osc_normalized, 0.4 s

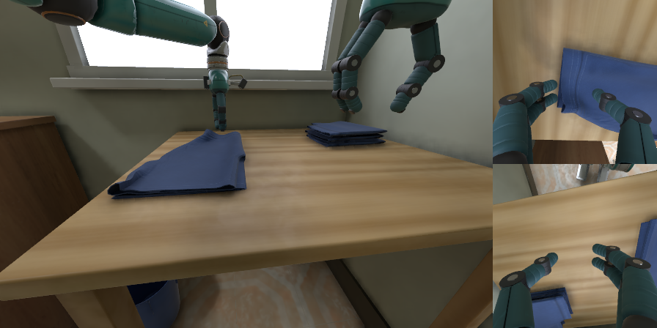R 466 -102 901, 1 0 -100, -23 97 0, 51, tips 0 -35 145, 12 34 146, -12 34 147. L 665 212 825, -6 -3 -100, -90 -43 7, 52, tips 0 35 145, 12 -34 146, -12 -34 146. Base. Head 13 23. Camera 181 21 908, 90 21 -38, 23 -97 0

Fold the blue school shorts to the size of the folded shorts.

[-0.004, -0.013, -0.006, 0.000, 0.000, 0.000, 0.17, 0.000, 0.000, 0.000, 0.000, 0.000, 0.000, 0.000, 0.000, 0.000, 0.007, -0.009, -0.051, -0.007, 0.027, -0.085, 0.17, 0.000, 0.000, 0.000, 0.000, 0.000, 0.000, 0.000, 0.000, 0.000, 0.000, 0.000, 0.000, 0.000, 0.000]
